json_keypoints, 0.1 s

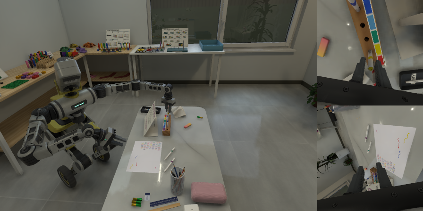R 527 -16 216, 48 64 -60, -48 -39 -79, 29. L 464 564 122, 0 -1 -100, -100 -5 0, 22. Base. Camera 1214 -544 919, -53 69 -49, 80 59 -4
{"right": {"points": [469.9, -92.9, 287.9, 538.7, -6.7, 234.8, 515.3, -25.5, 196.4]}, "left": {"points": [464.4, 565.3, 241.8, 443.3, 563.2, 121.8, 485.5, 565.1, 121.8]}, "base": [0.0, 0.0, 0.000]}

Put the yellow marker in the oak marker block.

{"right": {"points": [470.0, -93.1, 287.4, 538.7, -6.7, 234.4, 515.4, -25.5, 196.0]}, "left": {"points": [464.7, 564.8, 241.6, 443.9, 562.7, 121.5, 486.3, 564.7, 121.6]}}
